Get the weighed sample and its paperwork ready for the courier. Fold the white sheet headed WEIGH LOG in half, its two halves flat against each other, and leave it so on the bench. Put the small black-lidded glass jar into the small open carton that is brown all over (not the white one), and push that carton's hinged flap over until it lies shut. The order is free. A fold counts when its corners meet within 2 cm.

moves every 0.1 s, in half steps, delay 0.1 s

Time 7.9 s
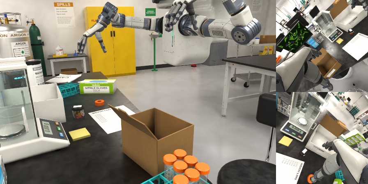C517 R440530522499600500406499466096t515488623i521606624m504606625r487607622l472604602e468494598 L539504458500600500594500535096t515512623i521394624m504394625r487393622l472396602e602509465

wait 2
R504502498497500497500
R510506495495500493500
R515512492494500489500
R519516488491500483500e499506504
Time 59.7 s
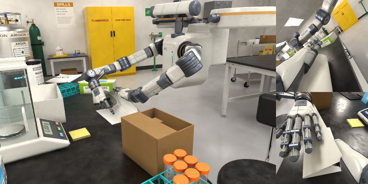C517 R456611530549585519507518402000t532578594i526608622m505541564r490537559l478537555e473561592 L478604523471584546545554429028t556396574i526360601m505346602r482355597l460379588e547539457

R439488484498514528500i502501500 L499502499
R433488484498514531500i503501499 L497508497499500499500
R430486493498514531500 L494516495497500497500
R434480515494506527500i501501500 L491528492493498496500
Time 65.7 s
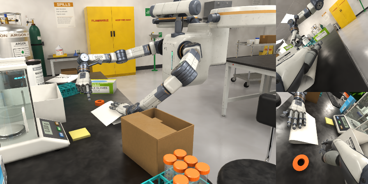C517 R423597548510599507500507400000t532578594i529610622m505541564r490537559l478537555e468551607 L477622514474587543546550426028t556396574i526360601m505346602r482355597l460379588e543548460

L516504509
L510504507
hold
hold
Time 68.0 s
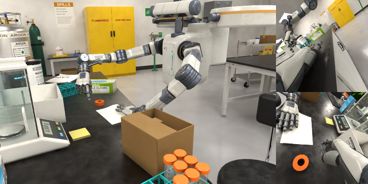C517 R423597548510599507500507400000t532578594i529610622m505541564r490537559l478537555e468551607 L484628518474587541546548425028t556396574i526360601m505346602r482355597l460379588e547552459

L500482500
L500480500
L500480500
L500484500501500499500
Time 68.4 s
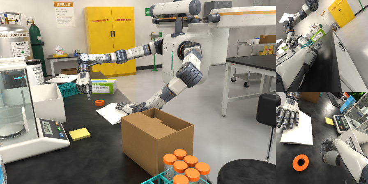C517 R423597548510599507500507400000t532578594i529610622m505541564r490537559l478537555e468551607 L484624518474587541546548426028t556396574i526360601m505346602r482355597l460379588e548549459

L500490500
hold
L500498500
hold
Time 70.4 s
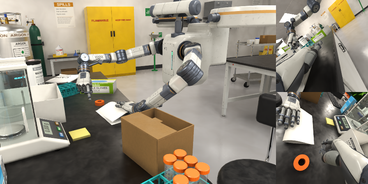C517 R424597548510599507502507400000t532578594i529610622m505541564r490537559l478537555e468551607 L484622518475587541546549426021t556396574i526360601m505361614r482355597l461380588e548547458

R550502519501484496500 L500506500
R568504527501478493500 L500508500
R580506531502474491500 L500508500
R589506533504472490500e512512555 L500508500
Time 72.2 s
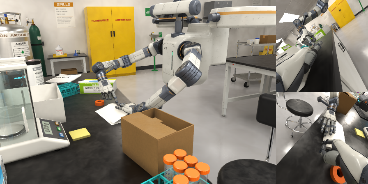C517 R455610559517597515535508407000t532578594i529610622m505541564r490537559l478537555e474562626 L484624518475587541546549426021t556396574i526360601m505361614r482355597l461380588e547548459

R503506500
R503506500
R501506499
R500506500
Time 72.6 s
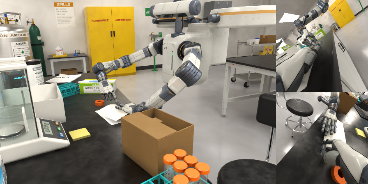C517 R455611559517597515535508407000t532578594i529610622m505541564r490537559l478537555e474563626 L484624518475587541546549426021t556396574i526360601m505361614r482355597l461380588e547548459

R501506501
R501506501
R501506501501498501500
R500506500
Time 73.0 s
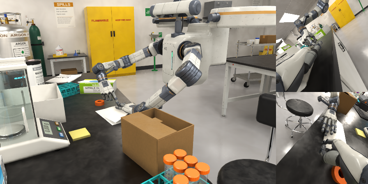C517 R456612559517598514535508407000t532578594i529611621m505541564r490537559l478537555e475563626 L484624518475587541546549426021t556396574i526360601m505361614r482355597l461380588e547548459

hold
Ri499499500
hold
R501506501
Ri499498500 L499502501
L497506503
L497506503
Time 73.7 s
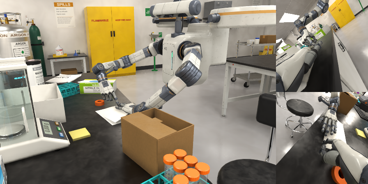C517 R456612558517598514535508407000t532578594i529610621m505541564r490537559l478537555e475563626 L484624518475587541546549426021t556396574i526360601m505361614r482355597l461380588e547549459

Ri499498501 L499504501
R500506503 L499504501
Ri499498502 L501504501
L504504498500498500500
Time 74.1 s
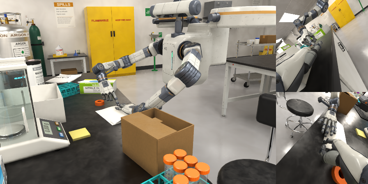C517 R456612558517598514535508407000t532578594i529611620m505541564r490537559l478537555e475563626 L483625519475587541546549426021t556396574i526360601m505361614r482355597l461380588e546549459

Ri499497502 L508504491500494500500
L514504485500490500500
L520506481500488500500
L522506479499488499500
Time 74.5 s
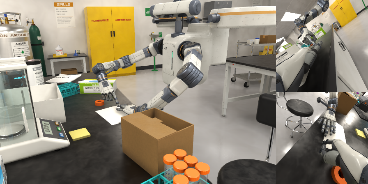C517 R456612558517598514535507407000t532578594i529610622m505541564r490537559l478537555e475563626 L485626517473587540549549428021t556396574i526360601m505361614r482355597l461380588e549550458

R500506500 L522504479499488499500
L523506478500488500500
Ri499497500 L522510479500488500500
R500506503 L520510478500486500500
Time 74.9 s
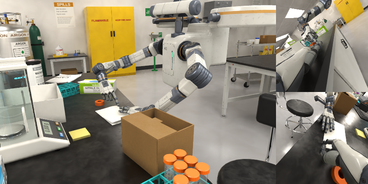C517 R456612558517598514535507407000t532578594i529610622m505541564r490537559l478537555e475563626 L490627513469588538556548432022t556396574i526360601m505358612r482355597l461380588e558550457

L522508476499486499500
L522510476499488499500
R500506503 L520512478499490499500m499505504
L520514478499490499500
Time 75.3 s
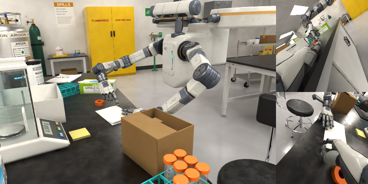C517 R456612558517598514535507407000t532578594i529610621m505541564r490537559l478537555e475563626 L494628508466587534561549438024t556396574i526360601m505355609r482355597l461380588e565551456

Ri499497502 L520514475499492499500
L519514474500492497500m499507506
R499506501i499495502 L519514474500492497500m499507506
L520516472498492496500m498506506
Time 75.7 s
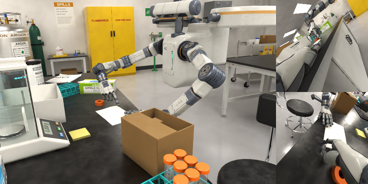C517 R456612558517598514535507407000t532578594i529613620m505541564r490537559l478537555e475563626 L498629504463587533564550441026t556396574i526360601m506351606r482355597l461380588e570551456

Ri499493503 L520516472497492497500m498506506
R499508504 L521518471498490496500
Ri498492503 L521518471498490496500m499506506
L521520471498492496500
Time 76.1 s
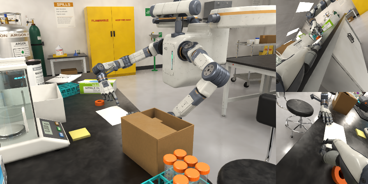C517 R456612558517598514535507407000t532578594i529612621m505541564r490537559l478537555e475563626 L502630499461587531567550445028t556396574i526358599m505348603r482355597l461378587e574550456

Ri498491503 L517520475497492494500m499506506
R497506503i498491503 L513520480
Ri498490503 L509520487498496493500m498506506
R497508503 L507518490
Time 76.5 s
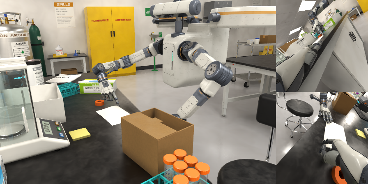C517 R456612558517598514535507407000t532578594i529612621m505541564r490537559l478537555e475564626 L505631496459586530568551447029t556396573i527357597m506347602r482355597l461378586e576549457

hold
Ri498491503
hold
Ri497490503
hold
Ri497490504 L505514491
L505512491
L504506493
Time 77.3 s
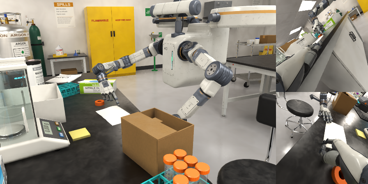C517 R456612558517598513536507407000t532578594i529611621m505541564r490537559l478537555e475564626 L505631495459586530568551447029t556396573i527356597m506347601r482355597l461377586e576549457

Ri497490503 L504500493i499503503l500501502
R497508506 L503496494
L501492496m499506506
L500486497m499506506
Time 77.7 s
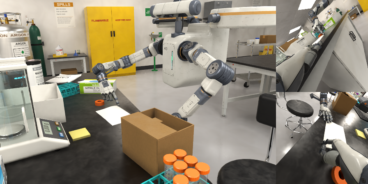C517 R456612558517598513536506407000t532578594i529609622m505541564r490537559l478537555e475564626 L506630495460587529570549448027t556396574i527359600m505349604r482355597l461379588e577548456

L500486497i500499499m499506506
L499492499m500506506
R499508504
Ri498493502 Lm500503502
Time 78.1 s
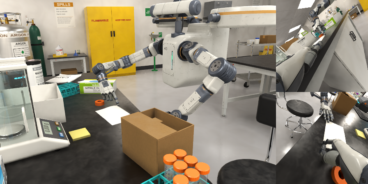C517 R456612558517598513536507407000t532578594i529608622m505541564r490537559l478537555e475564626 L506627494461588528570548448023t556396574i526361602m504355611r482355597l461379588e579546457

Ri498494502 L500498500m500502501
L500476500500502503500m500502501
Ri498495501 L499454499502502507500m500503502
L500454497m500503502
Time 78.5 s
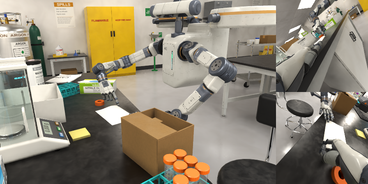C517 R456612558517598514535507407000t532578594i528608622m505541564r490537559l478537555e475563626 L506625494461587529570549448022t556396574i526360602m504357612r482355597l461379588e580545457

Ri498496501 L503470497
L501484496
R499506504i498497501 L500492497
hold
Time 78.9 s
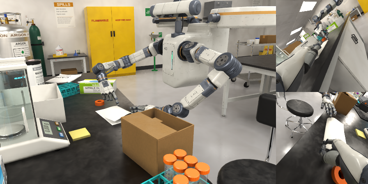C517 R456612558517598514535507407000t532578594i528608622m505541564r490537559l478537555e475563626 L506618494459586529568551448021t556396574i526360602m504360614r482355597l461379588e585541457

R497508503i499497501 L500498500
Ri499497501
Ri499498501
R500500500500500500500
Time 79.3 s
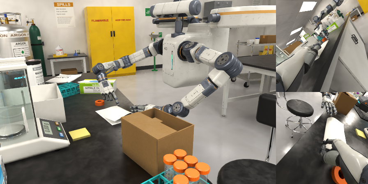C517 R456612558517598514536507407000t532578594i529608621m505541564r490537559l478537555e475563626 L506617493459586530568551448021t556396574i526360602m504360614r482355597l461379588e585541457

R499500501
R499500504504500501500i499499501
R497496506
R497490506i500500501
